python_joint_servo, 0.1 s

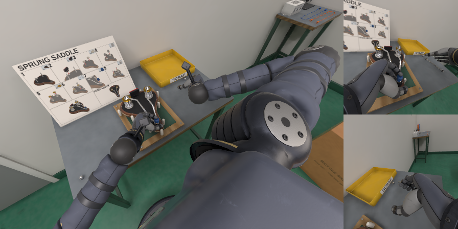R joints 108 101 -144 131 2 -78 173, 399 -520 931, 74 -10 -66, -14 -99 0, 60, tips 15 9 124, 21 84 125, 4 84 125, -12 85 121, -27 86 109. L joints 34 -1 -74 99 12 -51 87, 361 -279 907, -22 -73 -64, -95 30 -2, 19, tips 15 -23 125, 16 -71 126, 7 -44 74, -10 -41 66, -21 -39 60. Torso joints 715. Base. Head -50 53. Camera 97 -56 1417, 38 -46 -80, -77 -64 0
right.servo_j([1.886, 1.758, -2.513, 2.281, 0.031, -1.364, 3.022])
right.gripper.move(0.060)
right.move_thumb(0.015, 0.009, 0.124)
right.move_index(0.021, 0.084, 0.125)
right.move_middle(0.004, 0.084, 0.125)
right.move_ring(-0.012, 0.085, 0.121)
right.move_little(-0.027, 0.086, 0.109)
left.servo_j([0.592, -0.011, -1.300, 1.734, 0.205, -0.885, 1.522])
left.gripper.move(0.019)
left.move_thumb(0.015, -0.023, 0.125)
left.move_index(0.016, -0.071, 0.126)
left.move_middle(0.007, -0.044, 0.074)
left.move_ring(-0.010, -0.041, 0.066)
left.move_little(-0.021, -0.039, 0.060)
torso.move(0.715)
base.move(0.000, 0.000, 0.000)
head.move(-0.873, 0.934)

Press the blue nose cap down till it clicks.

right.servo_j([1.886, 1.757, -2.511, 2.276, 0.036, -1.359, 3.019])
right.move_thumb(0.015, 0.010, 0.124)
right.move_index(0.021, 0.083, 0.125)
right.move_ring(-0.012, 0.084, 0.121)
right.move_little(-0.028, 0.086, 0.109)
left.servo_j([0.581, -0.011, -1.312, 1.697, 0.197, -0.854, 1.521])
left.move_thumb(0.015, -0.024, 0.125)
left.move_index(0.015, -0.071, 0.126)
torso.move(0.714)
head.move(-0.871, 0.934)
